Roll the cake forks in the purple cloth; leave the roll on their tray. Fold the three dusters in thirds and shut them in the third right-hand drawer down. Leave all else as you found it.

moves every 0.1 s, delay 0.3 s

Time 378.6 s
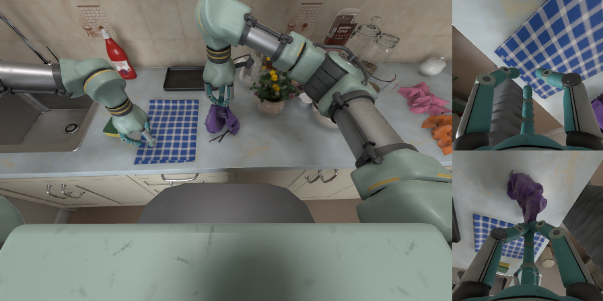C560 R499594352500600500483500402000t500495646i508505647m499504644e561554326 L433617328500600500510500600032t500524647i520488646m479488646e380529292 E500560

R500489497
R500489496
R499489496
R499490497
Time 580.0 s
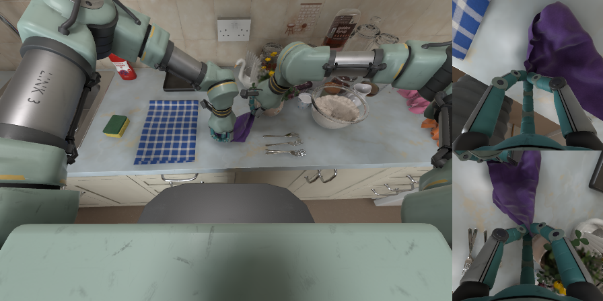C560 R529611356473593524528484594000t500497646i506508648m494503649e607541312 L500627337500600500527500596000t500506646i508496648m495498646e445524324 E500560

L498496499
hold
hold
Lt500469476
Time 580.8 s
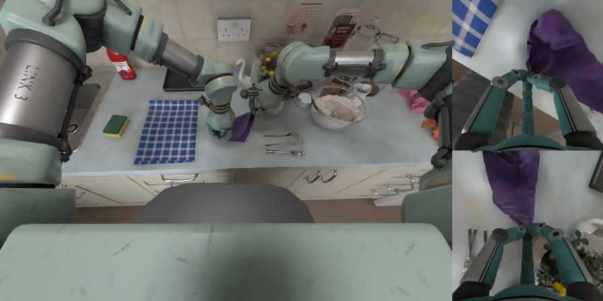C560 R529611356473593524528484594000t500497646i506508648m494503649e607541312 L499624337500600500527500596000t500506646i510498648m496497646e443522323 E500560

R498494496500499500500 L495492498500500499500
R496489493499498500500 L492485498500501497500
R495485490499497499500 L489479499500502496500
R494484489499496499500 L488478498500502496500
R494484489499496499500 L487478499500502496500
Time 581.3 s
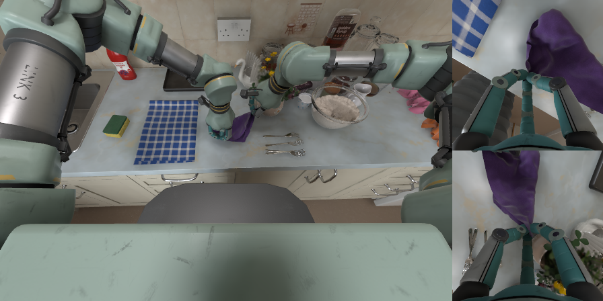C560 R529609355473593524527484595000t500497646i506508648m494503649e607540312 L498622337501600500527499596000t500506646i510498648m496497646e441521323 E500560

R495484490499496499500 L488478499500502496500
R496484490499496499500 L488478499500502496500
R495484490499496499500 L489478498500502496500
R495485490499497499500 L488479498500502497500
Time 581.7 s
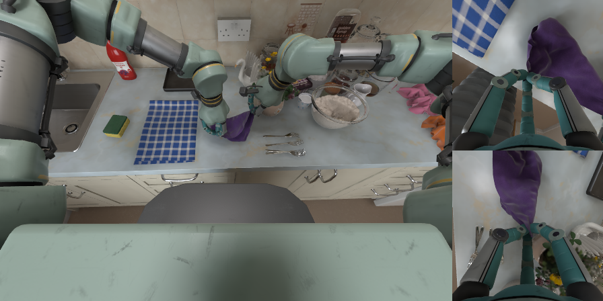C560 R527604352473594521522485596000t500497646i506508648m494503649e607537312 L494614337507600500530498595000t500506646i510498648m496497646e434517321 E500560

R495484490499497499500 L489478499500502496500
R495484490499497500500 L488479499500502496500
R496484490499496500500 L489478499500502496500
R496483491498496500500 L490478499501502497500
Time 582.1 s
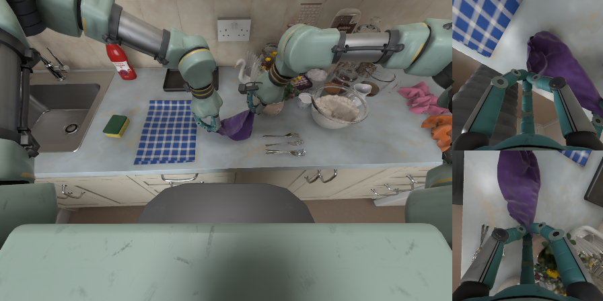C560 R526599349473594519518486597000t500497646i506508648m494503649e606533312 L490607337511599500532496595000t500506646i510498648m496497646e426513318 E500560

R497482492499496499500 L492477499502502497500
R498482492499497499500 L493476499502502498500
R498482492499497499500 L493476499502502498500
R498482491498497500500 L493476499502502498500
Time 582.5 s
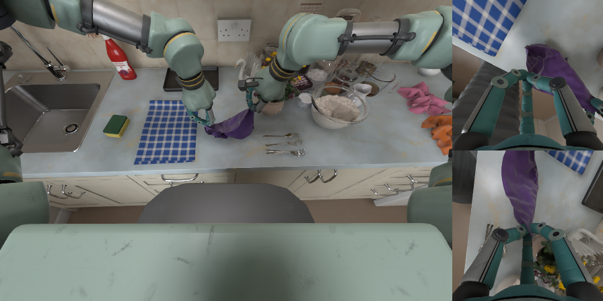C560 R525593346472595516514487598000t500497646i506508648m494503649e606529311 L487599337515599501534494594000t500506646i510498648m496497646e419510314 E500560

R498481492499496500500 L493477500503502497500e489489490
R498481492499496500500 L493477500503502497500
R498481492499496499500 L493477500503502498500
R498481491499497499500 L493476499502502498500
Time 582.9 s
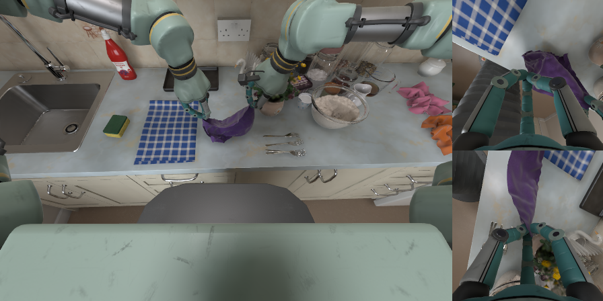C560 R524588344472595514510489599000t500497646i506508648m494503649e606525310 L485592337517598503536491593000t500506646i510498648m496497646e415506310 E500560

R498482492499497499500 L493476499502502498500
R498481492499497500500 L493476499502502497500
R498482492499496500500 L492477499502502498500
R498481491499496500500 L493477499502502498500
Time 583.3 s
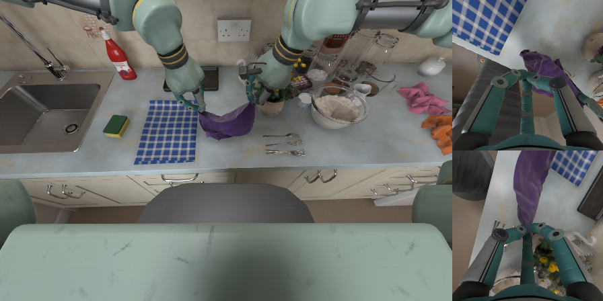C560 R524581341472595512506490599000t500497646i506508648m494503649e606521309 L482583338520598506538487592000t500506646i510498648m496497646e411502306 E500560

R498483492499497499500 L493478500503502498500
R499487494499498499500 L496484500
hold
hold
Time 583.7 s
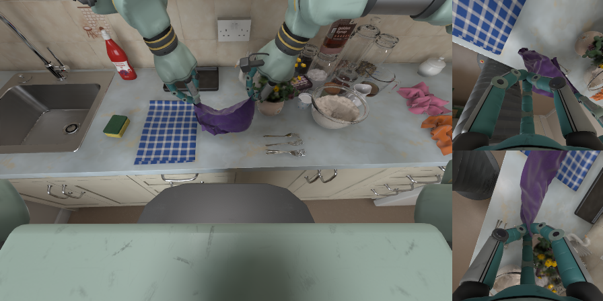C560 R523576339472596509502491600000t500497646i506508648m494503649e606517308 L480577338523597508540484590000t500506646i510498648m496497646e407500302 E500560

hold
hold
L500499498
hold
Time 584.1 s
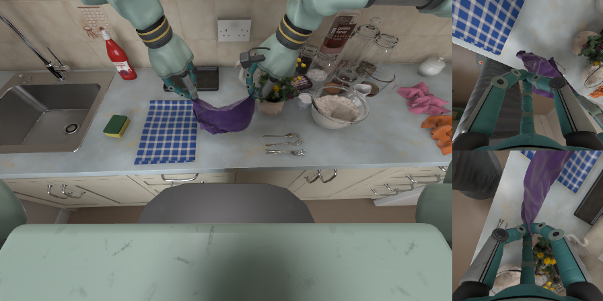C560 R523575338473596509501491600000t500497646i506508648m494503649e605516308 L480575338524597509540482590000t500506646i510498648m496497646e406499301 E500560

L500499497
hold
hold
hold
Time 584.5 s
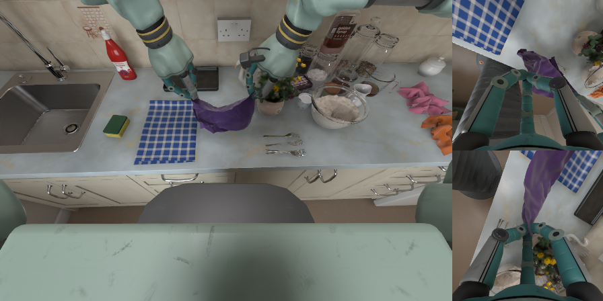C560 R523575338473596509501491600000t500497646i506508648m494503649e605516308 L480575338524597509540482590000t500506646i510498648m496497646e405499301 E500560

hold
hold
hold
hold
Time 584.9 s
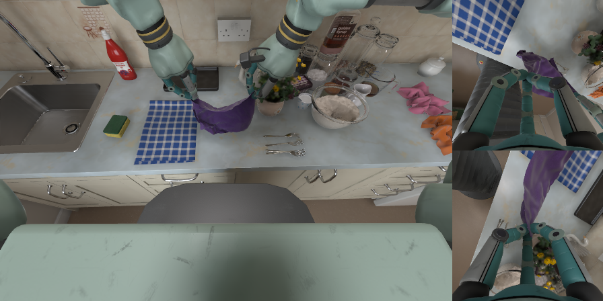C560 R523575338473596509501491600000t500497646i506508648m494503649e605516308 L480575338524597509540482590000t500506646i510498648m496497646e405499301 E500560

hold
hold
hold
R501499499 L499499499
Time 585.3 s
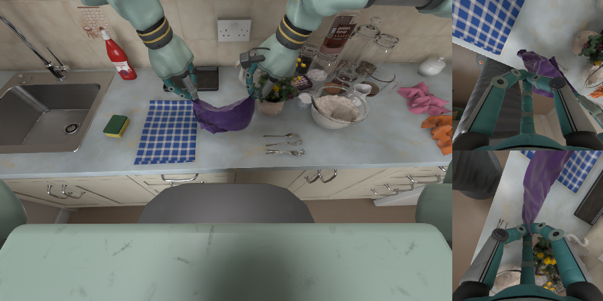C560 R523575338473596509501491600000t500497646i506508648m494503649e605516308 L480575338524597509540482590000t500506646i510498648m496497646e406499301 E500560

R502499499 L498499499
R503499499 L497499499
R503499498 L497498499
R503499498 L496498499
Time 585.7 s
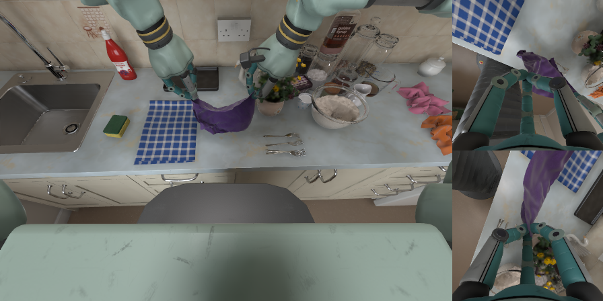C560 R523575338473596509501491600000t500497646i506508648m494503649e605516308 L480575338524597509540482590000t500506646i510498648m496497646e405499301 E500560

R504498498 L496498499
R504498499 L496499499
L497499499
R502499499
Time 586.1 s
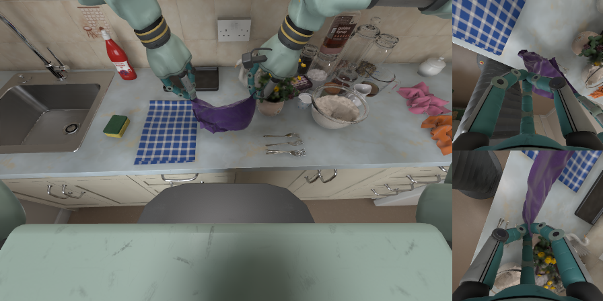C560 R525575338473596509501491600000t500497646i506508648m494503649e606516308 L478575338524597509540482590000t500506646i510498648m496497646e404499301 E500560

hold
hold
hold
hold
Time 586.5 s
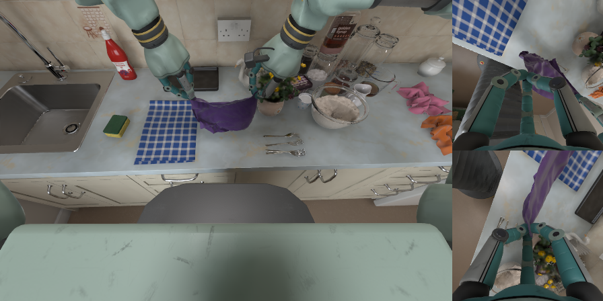C560 R525575338473596509501491600000t500497646i506508648m494503649e607516307 L478575338524597509540482590000t500506646i510498648m496497646e404499300 E500560

hold
R500503489499500500500 L500502489498500500500
R500506478497500499500 L500506479497500500500
R500510470496499498500 L500509470496501501500
R500510468495499497500 L500510468496501501500
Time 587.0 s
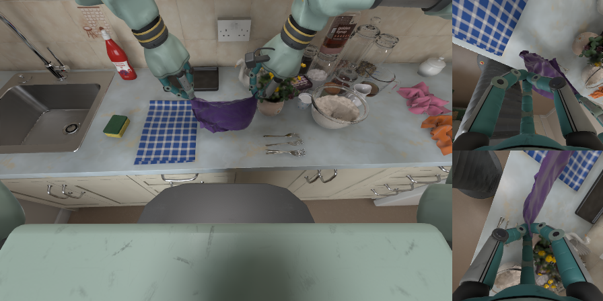C560 R525575338473596508501492600000t500497646i506508648m494503649e607516307 L478575338524597508540483590000t500506646i510498648m496497646e404499300 E500560

R500510469495499498500 L500510468496501501500
R500510469495500498500 L501510469495500501500e500501500
R500510469495500498500 L501511470495501501500e501501501
R500510469495499497500 L501511470495501501500
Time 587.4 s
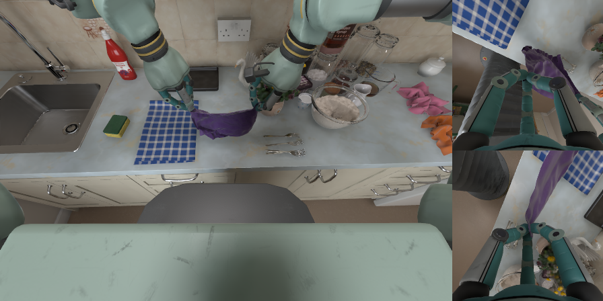C560 R526579326475597502500498600000t500497646i506508648m494503649e608516307 L478579326523597503541488591000t500506646i510498648m496497646e402500300 E500560

R500510469495499498500 L501510469495501501500
R500511471496499498500 L500511471496500501500
R500517479 L500516479
R500523489500500499500 L500523489500500500500
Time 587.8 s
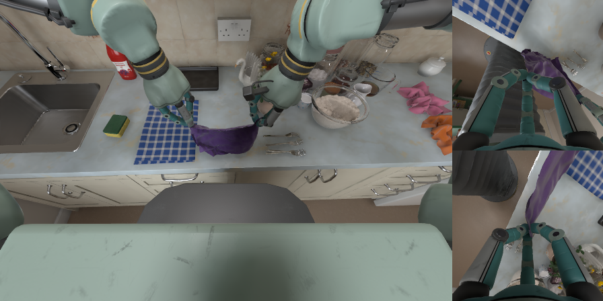C560 R526582317478597497499503600000t500497646i506508648m494503649e607515307 L478583317521598497542493591000t500506646i510498648m496497646e402500300 E500560

R500529497502500500500 L500528497502500500500
R500530500503500500500 L500531500503500500500
R500530501503500500500 L500531500503500500500
R500529501503501500500 L500530501503500500500
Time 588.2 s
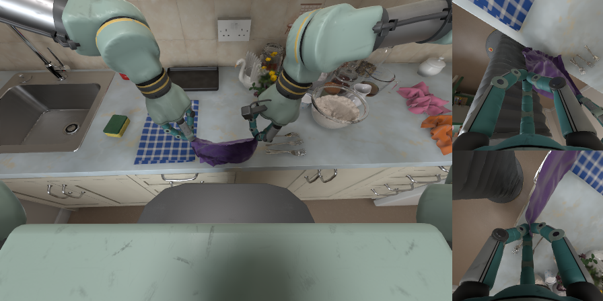C560 R526590312479598496499504600000t500497646i506508648m494503649e607519309 L478590313521598496541495591000t500506646i510498648m496497646e403503303 E500560

R501527506503501499500 L500527507503500500500e508514512
R500525513504500499500 L500524513504499501500
R500523519504500499500 L501522519504499501500
R500522521504500499500e496523506 L501522521504499502500
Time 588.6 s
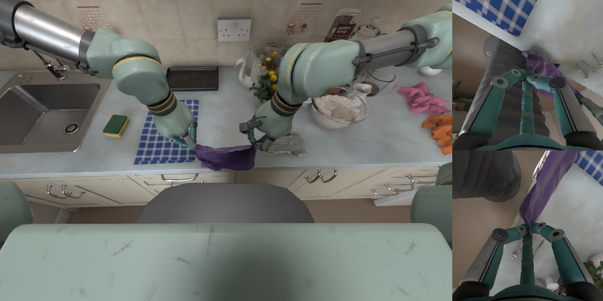C560 R526601313479598500500500600000t500497646i506508648m494503649e606526311 L478601313521598499542492591000t500506646i510498648m496497646e405509306 E500560

R501522521504501499500 L501522521504500501500e506522512
R501522521504501498500 L500522521504500501500e503526511
R501522521504500498500 L500522520504500501500e501526510
R500521521504500498500 L500522521504499502500
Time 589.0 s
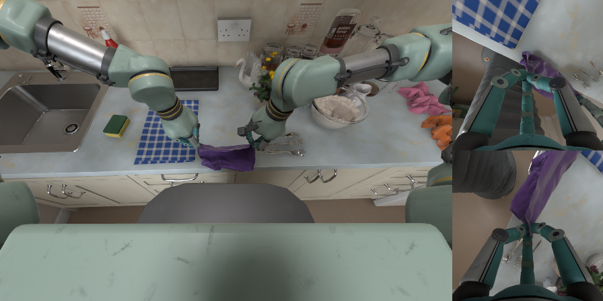C560 R526609321480598504500496600000t500497646i506508648m494503649e605534313 L478609321519598504541488590000t500506646i510498648m496497646e408513310 E500560

R500519522504500498500 L500519522505499502500
R500516524505501498500 L501516525505499503500
R500514526505501498500 L501514526505500503500
R500514527506501497500 L501514527505500503500
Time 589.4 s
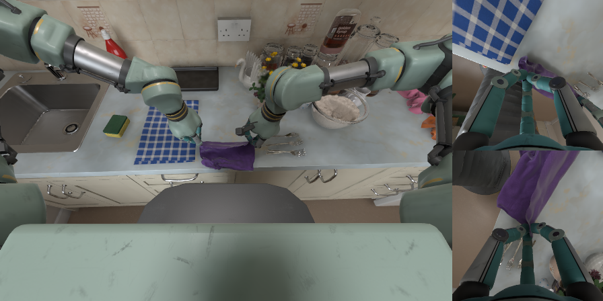C560 R526617329483598508500492600000t500497646i506508648m494503649e603539314 L478617329517598508541485590000t500506646i510498648m496497646e410521314 E500560

R500514527505500497500 L501514527506500502500e510517508
R500514527506500497500 L501513527506499502500e506520507
R500513527505500497500 L501514526506499503500e507519507
R500513526506501497500 L500513526505499503500
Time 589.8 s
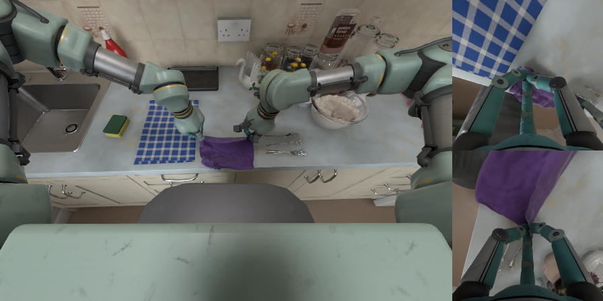C560 R526623338486598514501486599000t500497646i506508648m494503649e600543316 L478622339514598514541481589000t500506646i510498648m496497646e413525317 E500560

R500511525505501498500 L501511525505500503500
R500509523505501498500 L501509523505500502500
R500507522505501498500 L501507522505500502500
R500506522505500498500 L500507521505499502500
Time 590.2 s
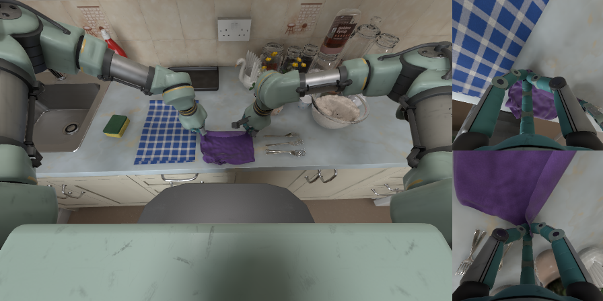C560 R526628349490597521501479598000t500497646i506508648m494503649e597547318 L479628349510597521541477588000t500506646i510498648m496497646e417530319 E500560

R500506521505500498500 L500506521505499502500
R500506521505500498500 L500506521505499502500
R500506522505501498500 L501506522505500502500
R500506521505501498500 L501507521505500502500
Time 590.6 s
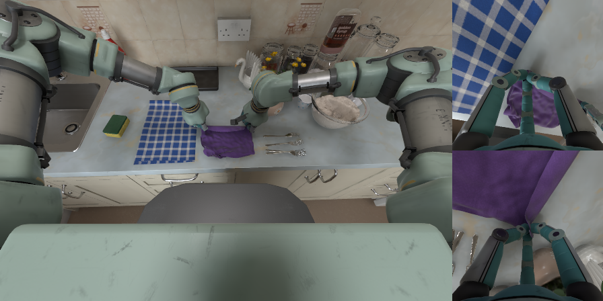C560 R526630356492596525501475597000t500497646i506508648m494503649e594549319 L479630356508596525541474587000t500506646i510498648m496497646e420533320 E500560

R500505518504501498500 L501506517504500502500
R500505513504500498500 L500505513504499502500
R500504510503500498500 L500503510504499502500
R500504508503500499500 L500503508
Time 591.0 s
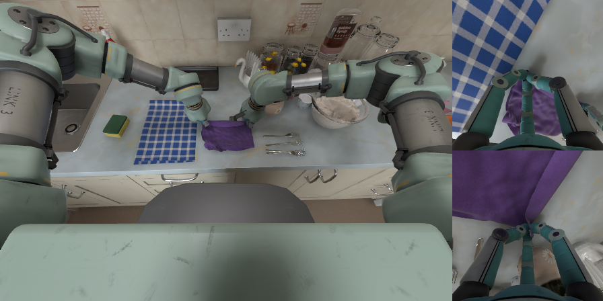C560 R526633364494595531501469595000t500497646i506508648m494503649e591552320 L479633364506595531541470586000t500506646i510498648m496497646e423536322 E500560

L500502505502500501500
R500500502 L500501502
R500498500501500500500
hold
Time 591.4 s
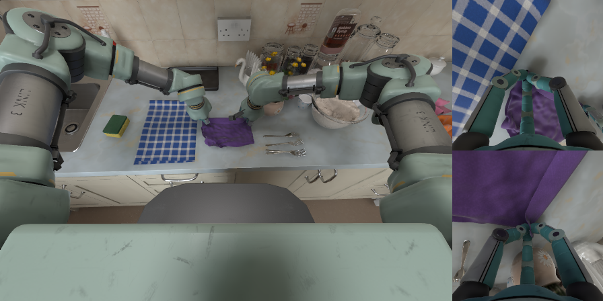C560 R527635368496594534500466594000t500497646i506508648m494503649e589553320 L479634368504594534541468585000t500506646i510498648m496497646e425537322 E500560

hold
R499489496 L499488496
R498479493 L498479494
R497471492 L497470492
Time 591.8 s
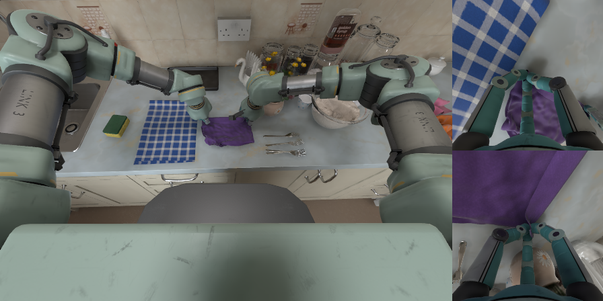C560 R527634368496594534500466594000t500497646i506508648m494503649e589553320 L479635368503594534542468585000t500506646i510498648m496497646e425537322 E500560

R498469491500500499500 L497469490
R497469491 L497469490
R497469492 L497469492
R496466494 L495466494500500499500
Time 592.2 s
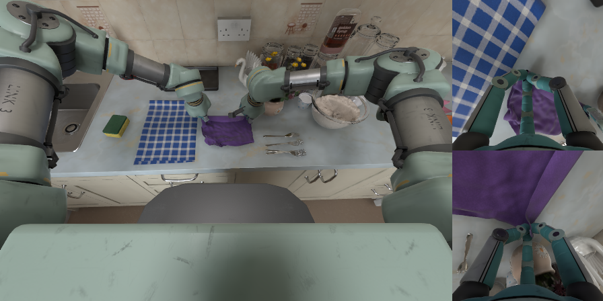C560 R526627366496594534500466594000t500497646i506508648m494503649e590548320 L478627366503594534542468585000t500506646i510498648m496497646e423531321 E500560

R495463496500500502500 L494463496500500498500
R494460496 L494460496500501497500
R494459496500500503500 L493459496500501497500
R494459496500500503500 L494459496500501497500
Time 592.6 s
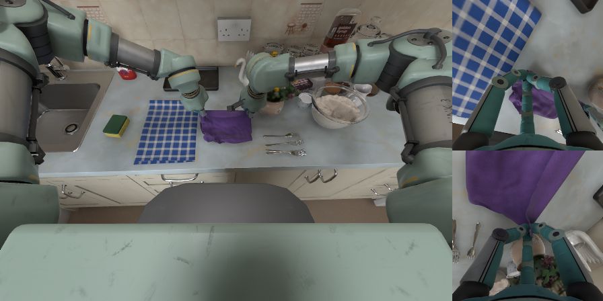C560 R524614364495594534501466594000t500497646i506508648m494503649e590540320 L476614364505594534541467585000t500506646i510498648m496497646e419524318 E500560

R494459497500499503500 L493459497500500497500
R494460497500499503500 L493460497
R494460498500499503500 L494460498500500498500
R495464500 L495464500501501498500
